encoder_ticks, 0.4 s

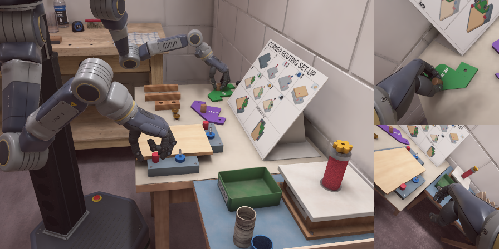R joints 60 36 -43 107 56 -100 -30, 446 -269 141, -1 0 -100, 77 64 -1, 37, tips 15 21 124, 24 73 125, 6 73 125, -10 40 66, -21 39 60. L joints 91 38 -68 91 41 -67 -8, 450 469 31, 0 0 -100, -99 -17 0, 14, tips 15 -34 125, 21 -62 126, 4 -65 126, -13 -57 122, -28 -59 109. Torso joints 572. Base. Camera 707 -834 572, -26 83 -49, 95 30 2
2730,2460,1559,3264,2681,906,1703,37,15,21,124,24,73,125,6,73,125,-10,40,66,-21,39,60,3087,2475,1270,3087,2514,1282,1952,14,15,-34,125,21,-62,126,4,-65,126,-13,-57,122,-28,-59,109,572,0,0,2048

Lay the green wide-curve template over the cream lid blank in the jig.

2730,2460,1560,3264,2681,906,1703,37,15,21,124,24,73,125,6,73,125,-10,40,66,-21,39,59,3087,2493,1267,3097,2525,1271,1966,0,17,-57,116,20,-47,121,4,-56,123,-13,-57,122,-28,-59,109,572,0,0,2048
